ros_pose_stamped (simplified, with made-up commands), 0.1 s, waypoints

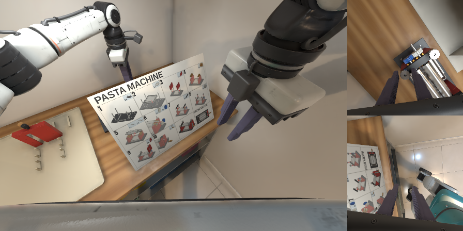R 301 -139 231, 0 0 -100, -95 -32 0, 37. L 629 200 120, 0 0 -100, -99 -11 0, 35. Base. Camera 145 -1 490, 61 -1 -80, -2 -100 0
right_pose: {position: {x: 0.3008, y: -0.1394, z: 0.2310}, orientation: {x: -0.811, y: 0.585, z: -0.001, w: 0.001}}
right_gripper: {position: 0.0367}
left_pose: {position: {x: 0.6292, y: 0.2003, z: 0.1201}, orientation: {x: -0.745, y: 0.667, z: 0.001, w: 0.001}}
left_gripper: {position: 0.0345}
base: {forward: 0.0000, left: 0.0000, turn_left: 0.000}

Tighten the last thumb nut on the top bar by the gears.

right_pose: {position: {x: 0.3005, y: -0.1396, z: 0.2305}, orientation: {x: -0.815, y: 0.580, z: 0.000, w: -0.001}}
left_pose: {position: {x: 0.6289, y: 0.2005, z: 0.1192}, orientation: {x: -0.924, y: 0.382, z: 0.001, w: 0.002}}
